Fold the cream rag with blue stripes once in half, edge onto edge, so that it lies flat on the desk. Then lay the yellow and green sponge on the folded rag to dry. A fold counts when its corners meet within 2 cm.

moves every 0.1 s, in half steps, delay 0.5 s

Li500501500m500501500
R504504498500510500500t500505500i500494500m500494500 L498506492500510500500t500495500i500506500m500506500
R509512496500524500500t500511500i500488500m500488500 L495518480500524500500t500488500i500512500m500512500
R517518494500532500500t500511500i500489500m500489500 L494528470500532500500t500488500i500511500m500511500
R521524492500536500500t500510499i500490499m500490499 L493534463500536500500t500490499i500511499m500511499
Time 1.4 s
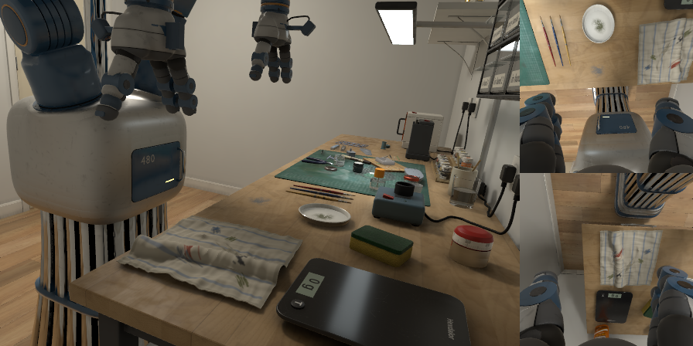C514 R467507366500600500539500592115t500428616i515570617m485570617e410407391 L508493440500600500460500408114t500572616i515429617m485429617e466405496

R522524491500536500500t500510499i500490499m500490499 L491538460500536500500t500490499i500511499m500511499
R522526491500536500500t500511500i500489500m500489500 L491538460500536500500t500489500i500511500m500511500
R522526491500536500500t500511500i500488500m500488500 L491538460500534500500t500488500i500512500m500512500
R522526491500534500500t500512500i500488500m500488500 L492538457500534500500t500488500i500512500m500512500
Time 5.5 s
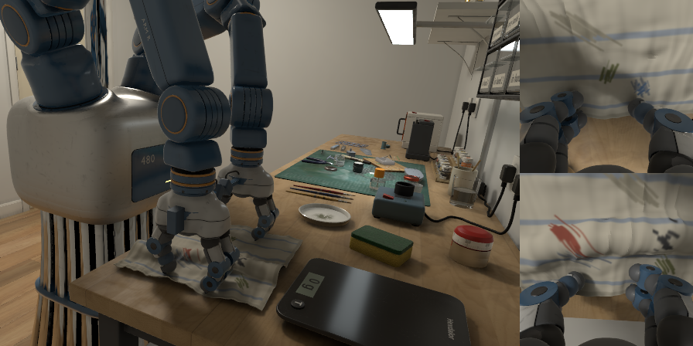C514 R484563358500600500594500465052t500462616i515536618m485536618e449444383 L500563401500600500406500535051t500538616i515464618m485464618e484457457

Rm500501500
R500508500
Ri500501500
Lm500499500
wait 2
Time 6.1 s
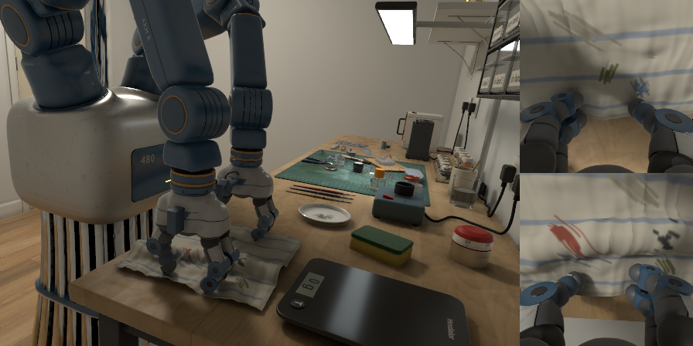C514 R484563358500600500594500465052t500462616i515536617m485536617e450444383 L500564401500600500406500535051t500538616i515464618m485464618e484458457

R499506498t500500501 L501506502
R498506496 L502506504
R496508493 L502506508
R496508491 L503506510
R494508492500498500500 L504508509
Lt500501501
hold
L502506504
Lt500501500
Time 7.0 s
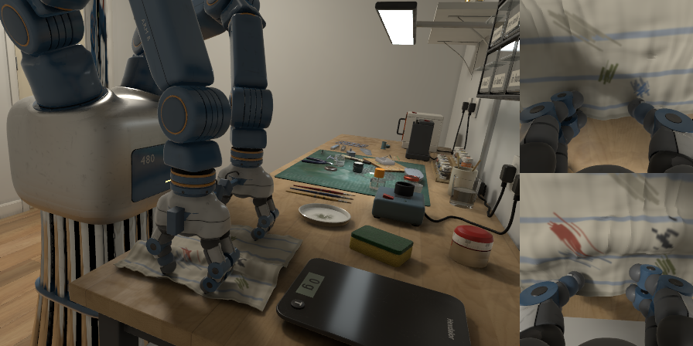C514 R484563358500600500594500465052t500462616i515536617m485536617e449445382 L500564402500600500406500535051t500538616i515464618m485463617e484457457

L502508504
Lm499500500
Rt500499500
Ri499500500
Rt500504500i500497500m500497500 Lt500497500i500504500m499503500
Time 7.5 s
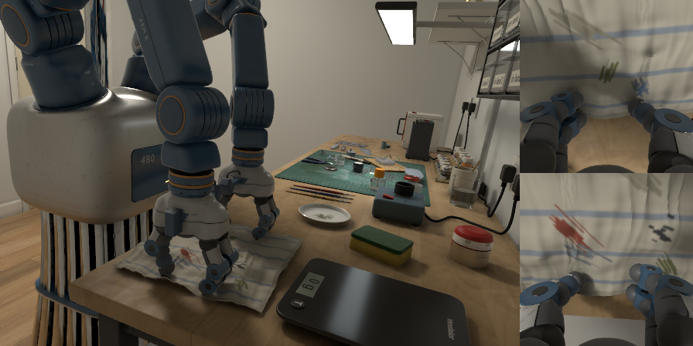C514 R483563357500600500594500465052t500462616i516537617m485537617e449445382 L500564403500600499406500535052t500538616i515464618m485463617e485457458

R496508497497500499500t500505500i500495500m500495500 Lt500495500i500505500m500505500
Li500505500
Rt500505500i500495500m500495500 Lt500495500i500505500m500505500
R501508497t500503500i500495500m500495500 L502508504502500499500t500495500i500505500m500505500
Rt500499500i500495500m500495500 Li500505500m500505500
Ri499495500m500495500 Lt500496500i500505500m500505500
Rt500499500i499495500m500495500 Lt500496500i500505500m500505500
Ri499495500m500495500 Lt500496500i500505500m500505500
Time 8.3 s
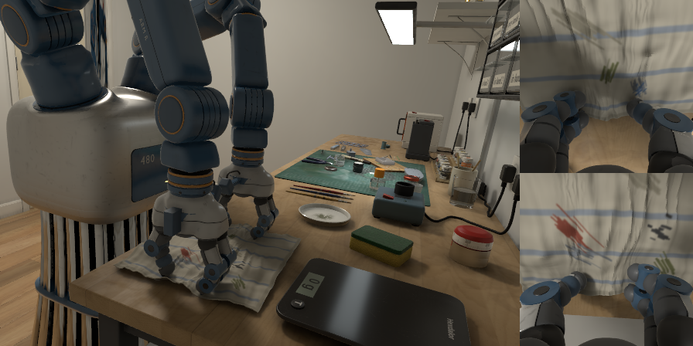C514 R483563357500600500594500465046t500465616i516533617m485533617e449445382 L500564403500600500406500535046t500536616i515467618m485467617e485457458

Ri500495500m500495500 L503508501t500496500i500505500m499505500
R498508501i500495500m500495500 Lt500496500i499505500m499505500
Ri500495500m500495500 L500506500t500496500i500505500m499505500
Ri500495500m500495500 Lt500496501i500505500m500505500
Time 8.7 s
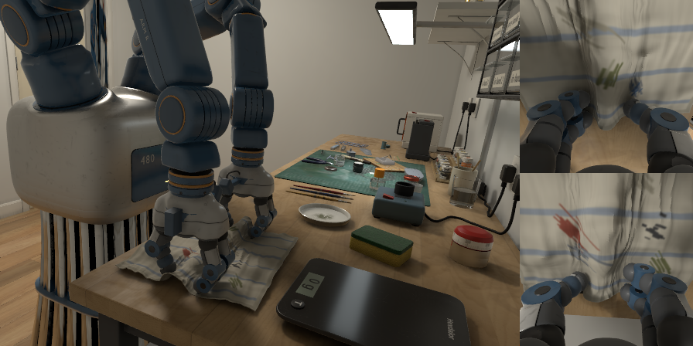C514 R483563357500600499594500465040t500466616i516528617m485528617e449445382 L500564403500600500406500534037t500532616i516472618m485472617e485457458

R499508503i500495500m500495500 L500508500t500496501i500505500m500505500
Ri500495500m500495500 Lt500496500i500505500m500505500
Ri500495500m500495500 Lt500495500i500506500m500505500
R499508503i500495500m500495500 L502508499t500495500i500507502m500505500
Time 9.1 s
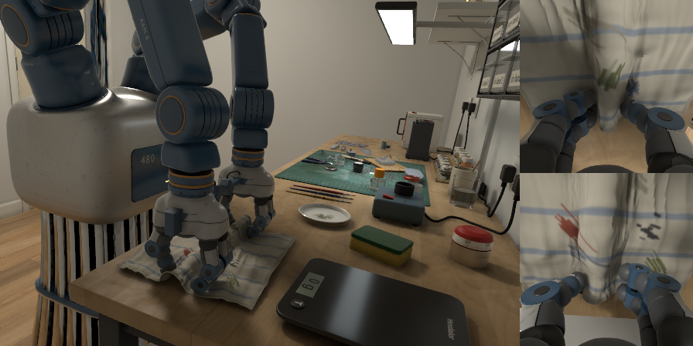C514 R483564357500600499594500465035t500466615i516523617m485523617e449445382 L500564403500600500406500534028t500528615i515477618m485477617e485457458

Ri500494503m500494502 Lt500496500i500507502m500506502
R499510503i500494503m500494503 L498508501t500495500i500507501m500506502
R497510504i500494501m500493501 Lt500495500i500503501m500507501
Ri500496499 L496510502t500495500i500499500m500506499
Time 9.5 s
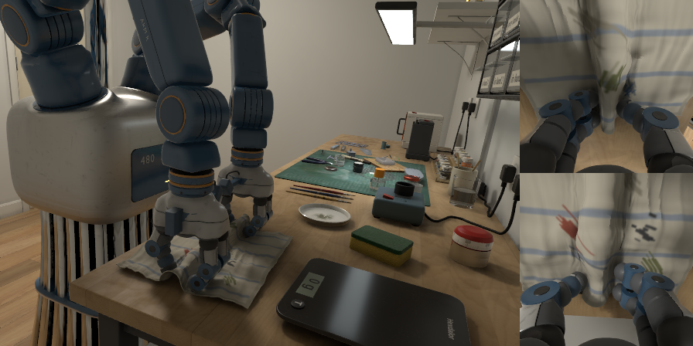C514 R483563357500600499594499465030t500466615i515518617m485518617e450445383 L500564402500600500406500535018t500523616i515482618m485482617e484458457

R496512502m500496499 Lt500495500i500498500m500502500
R496510502m500502501 Lt500495500i501498500m500498501
R495508503i500498499 L496508502t500495500i501497500m500497501
Rt500504499i500499499m501500500 Lt500495500i500496500
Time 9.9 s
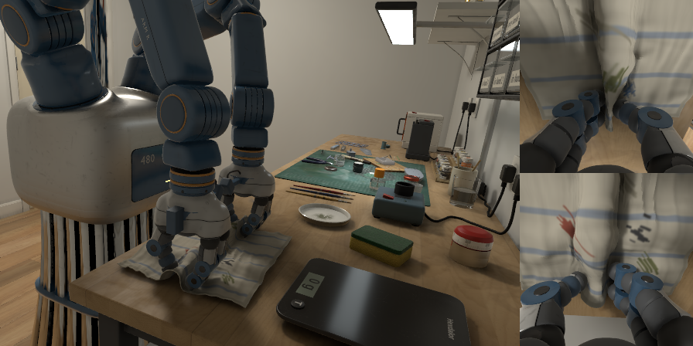C514 R484563357501600499594499465023t500465616i515510619m485511619e449444383 L501563402501600499406501534006t500518616i515490620m485488619e484457457

Rt500507498i500496498m501496498 Lt500494500i500496501
Rt500510497i500495497m501493496 Lt500496499i500499500m500499500
Lt500495496i500504498m500504498
Rt500506499i500497498m500496498 Lt500492494i500508496m500508496
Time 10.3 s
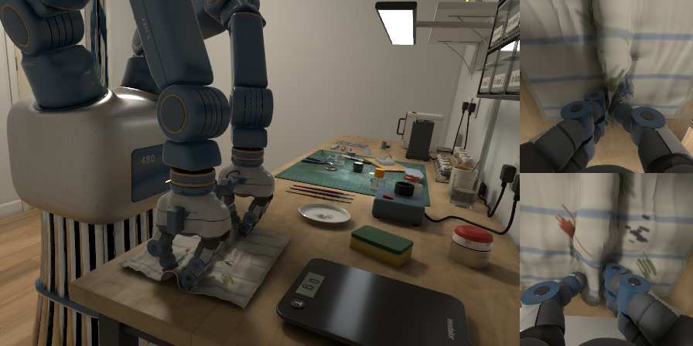C514 R484563357501600498594498465017t500465616i515503617m484506619e450444383 L500563402501600500406501535000t500513616i515493619m485493619e484457457

Lt500490493i500509495m500510495
Ri500498499
Rt500504499i500498499m500497498 Lt500489493i500509495
Rt500504499m500497498 Lm500509495
